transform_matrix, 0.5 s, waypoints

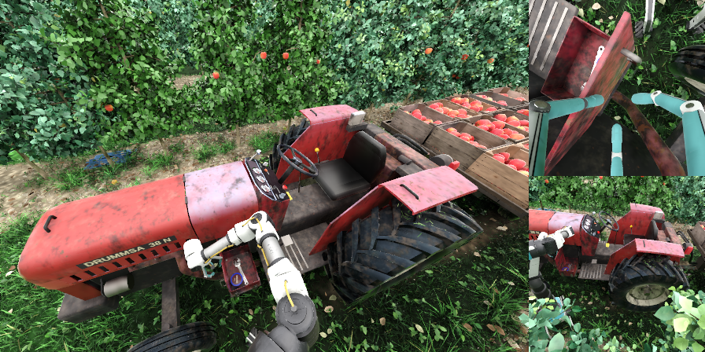R 539 -230 750, -10 -16 -98, 51 84 -19, 48, tips 0 -29 199, 27 16 199, -27 16 200. Base. Head -52 44. Camera 41 -69 1933, 44 -57 -70, -79 -62 0
matrix: -0.854 0.512 -0.098 0.539 0.521 0.838 -0.160 -0.230 0.000 -0.188 -0.982 0.750; gripper: 0.048; thumb: 0.000 -0.029 0.199; index: 0.027 0.016 0.199; middle: -0.027 0.016 0.200
base: 0.000 0.000 0.000
head: -0.908 0.767

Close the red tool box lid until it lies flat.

matrix: -0.854 0.518 -0.050 0.472 0.521 0.850 -0.079 -0.337 0.001 -0.093 -0.996 0.708; gripper: 0.052; thumb: 0.000 -0.034 0.200; middle: -0.027 0.016 0.199
